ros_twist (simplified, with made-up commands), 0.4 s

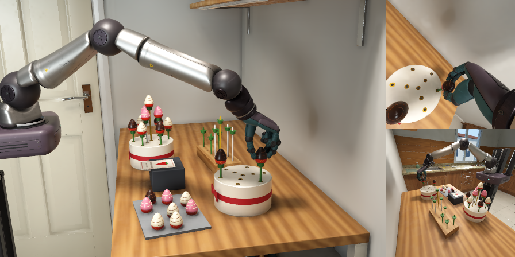R 719 -310 179, 0 0 -100, 99 13 0, 26, tips 15 26 124, 24 66 125, 6 67 125, -10 43 56, -22 41 51. Base. Camera 289 -1302 550, 22 94 -26, 97 -24 -3

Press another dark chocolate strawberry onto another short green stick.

twist: {linear: {x: 0.000, y: 0.002, z: -0.016}, angular: {x: 0.00, y: 0.00, z: 0.00}}
gripper: {position: 0.031}
thumb: {thumb_x: -0.002, thumb_y: -0.049, thumb_z: 0.010}
index: {index_x: 0.003, index_y: 0.028, index_z: 0.005}
middle: {middle_x: -0.001, middle_y: 0.029, middle_z: 0.007}
ring: {ring_x: 0.000, ring_y: 0.000, ring_z: 0.000}
little: {little_x: 0.000, little_y: 0.000, little_z: 0.000}
cmd_vel: {linear: {x: 0.000, y: 0.000}, angular: {z: 0.000}}
